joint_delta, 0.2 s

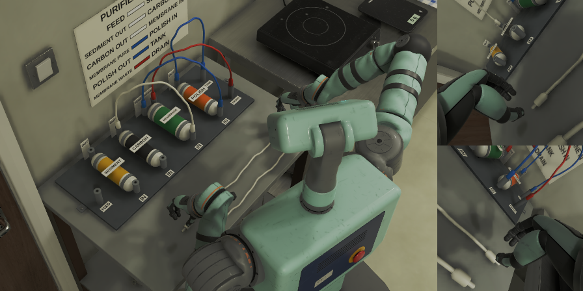R joints 93 82 -128 111 29 -25 91, 460 -360 67, 3 -8 -100, 96 26 1, 25, tips 13 20 104, 18 58 105, 3 58 105. L joints 7 5 -38 132 25 -143 93, 332 122 69, -2 14 -99, -97 -26 -2, 25, tips 13 -20 104, 18 -58 105, 3 -58 105. Torso joints 311. Base. Camera -362 537 1411, 49 -38 -78, -59 -81 2

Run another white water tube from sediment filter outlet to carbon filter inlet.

R494504484444480567473500t500500500i500500500m500501500 L500511494492497516506499t500500500i500500500m500500500 B500500500
